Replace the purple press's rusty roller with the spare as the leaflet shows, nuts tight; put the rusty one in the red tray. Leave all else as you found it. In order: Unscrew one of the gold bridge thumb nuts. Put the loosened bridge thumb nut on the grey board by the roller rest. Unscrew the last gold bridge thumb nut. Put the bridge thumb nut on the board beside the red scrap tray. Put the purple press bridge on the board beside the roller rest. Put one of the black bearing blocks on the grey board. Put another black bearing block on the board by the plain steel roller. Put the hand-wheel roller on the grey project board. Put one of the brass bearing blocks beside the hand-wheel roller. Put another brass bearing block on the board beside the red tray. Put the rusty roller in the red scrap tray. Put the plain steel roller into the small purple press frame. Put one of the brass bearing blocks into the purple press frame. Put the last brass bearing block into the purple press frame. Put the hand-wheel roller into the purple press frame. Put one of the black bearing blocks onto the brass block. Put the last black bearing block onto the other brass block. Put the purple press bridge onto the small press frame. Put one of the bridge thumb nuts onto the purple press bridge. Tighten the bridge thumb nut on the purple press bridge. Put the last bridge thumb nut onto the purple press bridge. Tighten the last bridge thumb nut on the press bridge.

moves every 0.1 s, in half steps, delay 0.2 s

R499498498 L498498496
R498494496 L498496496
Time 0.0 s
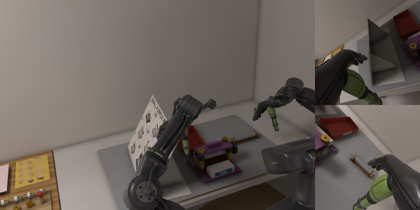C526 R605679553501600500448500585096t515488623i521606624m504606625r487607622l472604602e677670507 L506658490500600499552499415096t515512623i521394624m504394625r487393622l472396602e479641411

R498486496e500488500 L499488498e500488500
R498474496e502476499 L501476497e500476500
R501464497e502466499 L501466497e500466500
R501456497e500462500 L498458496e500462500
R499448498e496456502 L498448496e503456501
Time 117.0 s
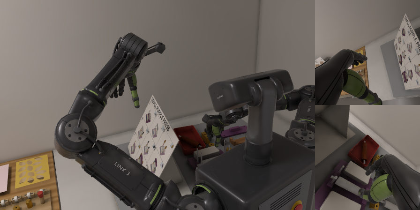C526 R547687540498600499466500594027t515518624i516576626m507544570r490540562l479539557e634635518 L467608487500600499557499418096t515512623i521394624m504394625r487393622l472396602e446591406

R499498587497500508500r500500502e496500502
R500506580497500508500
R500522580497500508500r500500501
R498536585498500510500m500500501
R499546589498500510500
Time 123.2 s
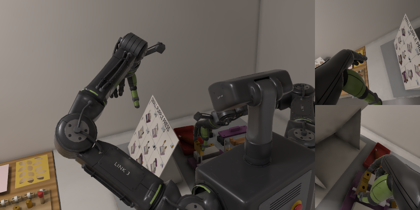C526 R531687533480598492466501594033t515514624i515579625m506545563r490542556l478542551e626635522 L467608487500600499557499418096t515512623i521394624m504394625r487393622l472396602e446591406

R501512497
R499530498
R499544498
R499552498
R501550497
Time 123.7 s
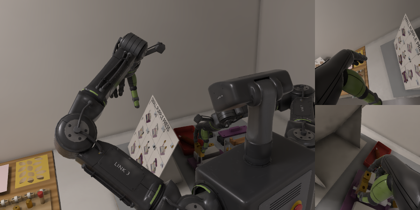C526 R531690533480598492466501594033t515514624i515579625m506545563r490542556l478542551e625637522 L467608487500600499557499418096t515512623i521394624m504394625r487393622l472396602e446591406

R501542497
R498526496
R498512496t501512499i501489499r500501500
R501504497t500504500i500496500
R501502497t500499500i500501500r500499500
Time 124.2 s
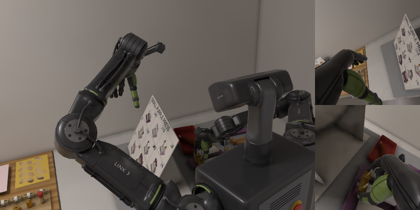C526 R531703533480598492466501594033t515514624i515579625m506545563r490542556l478542551e624642523 L467608487500600499557499418096t515512623i521394624m504394625r487393622l472396602e446591406

Rt500497500i500503500r500499500
Rt500496500i500505500
hold
Ri500502500m500499502r500500502l500499501
R501494497m500499506l501497503
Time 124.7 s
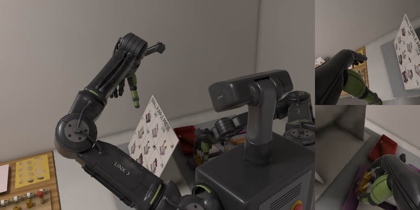C526 R531704533480598492466500594038t514511624i515583626m506545563r490542556l478542551e624643523 L467608487500600499557499418096t515512623i521394624m504394625r487393622l472396602e446591406

R501474497m500498507r500499506l501498505
R501448497m500499507r500499504
R501428497m500500506e505464497
R502422499r500500502l500501503
R514440502r500500502
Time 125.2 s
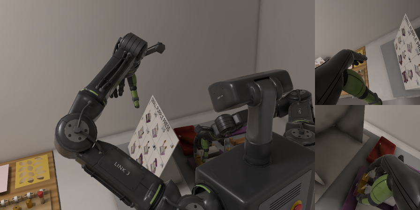C526 R531699533480598492466500594040t514508624i515585626m506543570r490541561l478539555e625641522 L467608487500600499557499418096t515512623i521394624m504394625r487393622l472396602e446591406

R533466509r500500502l500500503
R560482520r500500502
R582492528r500500502
R592496532r500500502
R595498533l501500501
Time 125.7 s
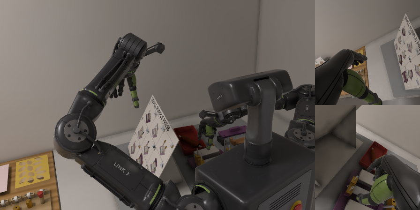C526 R538686535480598492466501594041t515508624i515585626m506544574r490541564l478540559e634636518 L467608487500600499557499418096t515512623i521394624m504394625r487393622l472396602e446591406

R592500532502498499500
R588502532
R572518526
R555540518
R542564514
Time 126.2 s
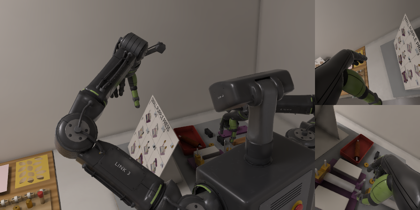C526 R564686544480598493465500594041t514508624i515585626m506544574r490541566l479539560e655639501 L467608487500600499557499418096t515512623i521394624m504394625r487393622l472396602e446591406

R531580510
R520572504
R509552500
R502526499
hold
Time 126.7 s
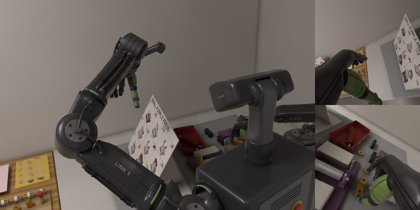C526 R575703548480598492465500594041t514508624i515585626m506544574r490541566l479539560e660641495 L467608487500600499557499418096t515512623i521394624m504394625r487393622l472396602e446591407

R500498496
hold
R498500496
R499516498
R502530499t500505500i500495500
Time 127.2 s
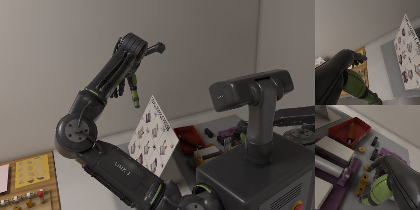C526 R575707548480598493465500594041t514508624i515585626m506544574r490541566l479539560e660641495 L467608487500600499557499418096t515512623i521394624m504394625r487393622l472396602e446591406

R501526497t500501500i500499500
R499514498t501506500i501494500m500500499r500500499l500500499
R499504498i500495500m500500501r500499500l500499500
hold
Rt500502500i500497500m500500501
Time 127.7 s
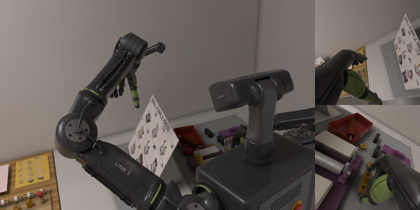C526 R576713549480598493465500594037t515511624i515582626m506544574r490541566l479539560e659642497 L467608487500600499557499418096t515512623i521394624m504394625r487393622l472396602e446591407

Rt500507499i501492499m500500498r500501498l500501498
Rt500513498i501486498m500500497r500500497l501500497
Rt501514498i501485498m500500497r500500497l501501497
Rt501515498i501484498m500500497r500500497l501501497
R500494496m500500497r500500497
R500490496m500500497r500500497l500500498
R499484498m500500497r500500497l500500498
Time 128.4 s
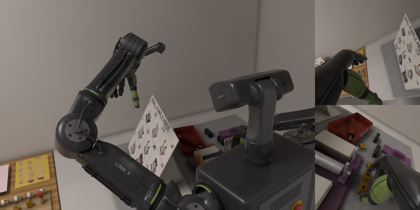C526 R576713549480598493465500594033t515514624i515579625m506544571r490540562l479540556e659642497 L467608487500600499557499418096t515512623i521394624m504394625r487393622l472396602e446591406

R497474499
R494452496t501515498m500500497r500501497l500501498
R488428493
R482414491m500500497l500501498
R480410490
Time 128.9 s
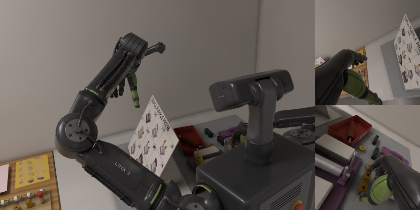C526 R575708549480598493465500594033t515513624i515579625m506544567r490540558l479540553e660641496 L467608487500600499557499418096t515512623i521394624m504394625r487393622l472396602e446591406

R477412489m500501498r499501499l500501499
R477420489
R478448490
R477472489r500502499
R472490487
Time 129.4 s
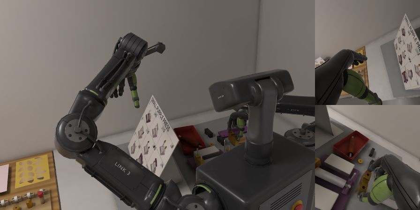C526 R570685547480598493465500594033t515513624i515579625m506545563r490542556l478542551e659640497 L467608487500600499557499418096t515512623i521394624m504394625r487393622l472396602e446591406

R467500487
R478502490
hold
R500496496
hold
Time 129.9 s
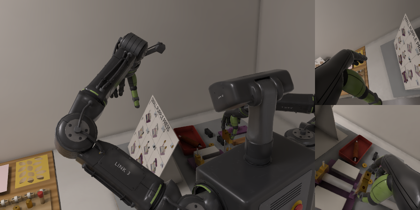C526 R563683544480598493465500594033t515513624i515579625m506545563r490543556l478542551e654639502 L467608487500600499557499418096t515512623i521394624m504394625r487393622l472396602e446591406

hold
R498498496
R498502496
R498504496
R500504496
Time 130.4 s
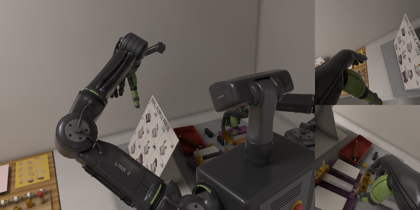C526 R563683544480598493465500594033t515513624i515579625m506545563r490543556l478542551e654640502 L467608487500600499557499418096t515512623i521394624m504394625r487393622l472396602e446591406

R500504496
R501504497
R499504498
R499504498t500515498
hold
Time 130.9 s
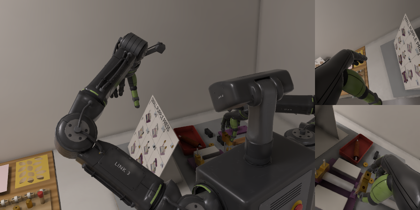C526 R563686544480598493465500594033t515513624i515579625m506545563r490543556l478542551e655640502 L467608487500600499557499418096t515512623i521394624m504394625r487393622l472396602e446591406

R500498496
hold
hold
R499512498
R499530498
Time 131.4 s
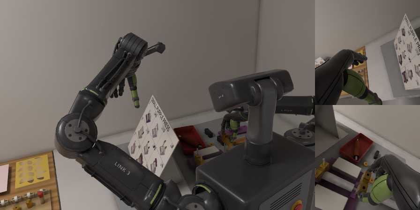C526 R563687544480598493465500594033t514514624i515579625m506545563r490543556l478542551e655640502 L467608487500600499557499418096t515512623i521394624m504394625r487393622l472396602e446591406

R499544498
R498550496
R500550496
R501542497
R499526498
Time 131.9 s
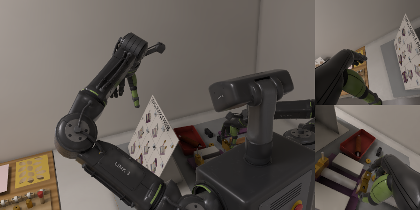C526 R563697544481598493465500594033t514514624i515579625m506545563r490543556l478542551e654641503 L467608487500600499557499418096t515512623i521394624m504394625r487393622l472396602e446591406

R498512496t501511499i502488499
R498502496t500504500i500496500
R500500496t500499500i500501500
Rt500497500i500503500
Rt500495500i500504500
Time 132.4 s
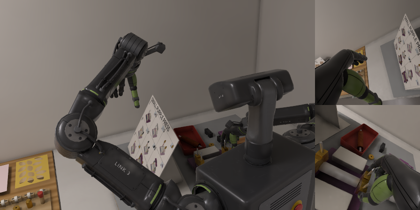C526 R563704544480598493465500594034t514513624i515580626m506545563r490543556l478542551e653642503 L467608487500600499557499418096t515512623i521394624m504394625r487393622l472396602e446591406

Rt500496500i500503500
R499498498m500499502r500499502l500499501
R499494498t501500500i500501500m500499506r500498504l501498503
R499474498m500498507r500497505l501497504
R501448497m500499507r500499506l501499505
